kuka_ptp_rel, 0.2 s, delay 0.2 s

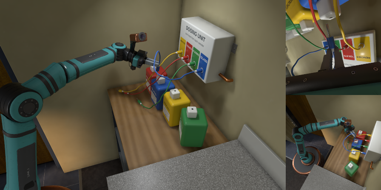R joints -24 15 83 -81 73 95, 883 140 1128, 63 -75 -19, 77 64 0, 8. Camera 340 -596 1630, 41 67 -61, 84 -53 -2

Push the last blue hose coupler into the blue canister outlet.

GRIP(0.4)
